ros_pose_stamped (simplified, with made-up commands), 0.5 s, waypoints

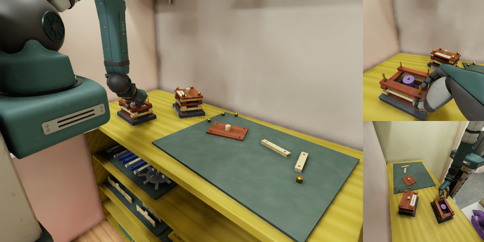R 478 244 85, 14 60 -79, 97 -23 0, 20, tips 15 22 124, 15 71 126, 6 43 72. Base. Camera -106 -461 424, 72 55 -42, 60 -80 -1
pose: {position: {x: 0.4785, y: 0.2441, z: 0.0851}, orientation: {x: -0.742, y: -0.586, z: -0.255, w: 0.202}}
gripper: {position: 0.0198}
thumb: {thumb_x: 0.0150, thumb_y: 0.0223, thumb_z: 0.1245}
index: {index_x: 0.0154, index_y: 0.0712, index_z: 0.1258}
middle: {middle_x: 0.0064, middle_y: 0.0429, middle_z: 0.0725}
base: {forward: 0.0000, left: 0.0000, turn_left: 0.000}

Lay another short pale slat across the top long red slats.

pose: {position: {x: 0.4794, y: 0.2084, z: 0.1435}, orientation: {x: -0.753, y: -0.583, z: -0.249, w: 0.176}}
gripper: {position: 0.0195}
thumb: {thumb_x: 0.0151, thumb_y: 0.0222, thumb_z: 0.1246}
index: {index_x: 0.0153, index_y: 0.0709, index_z: 0.1258}
middle: {middle_x: 0.0063, middle_y: 0.0431, middle_z: 0.0744}
